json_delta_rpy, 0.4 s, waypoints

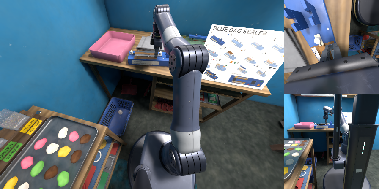R 624 222 871, 1 0 -100, -99 -16 -1, 15. Base. Head 14 56. Camera 30 171 1270, 53 14 -84, 24 -97 0

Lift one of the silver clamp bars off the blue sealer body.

{"arm": {"position": {"x": -0.4, "y": 0.2, "z": 16.7}, "rotation": {"roll": 0.5, "pitch": 0.3, "yaw": 0.0}, "grip": 0.00}}
